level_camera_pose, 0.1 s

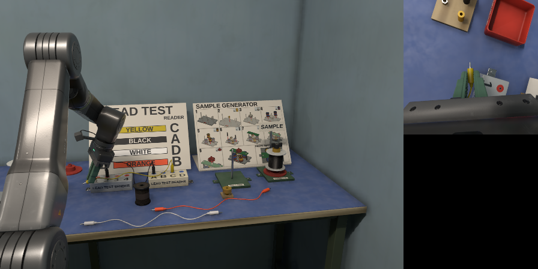R -389 461 1012, -40 92 -5, -51 -17 85, 11. Base. Camera 535, 0 29 96, 100 0 0
R403615503460592495449483585011 B500500500

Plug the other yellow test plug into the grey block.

R403614505468595506437474573000
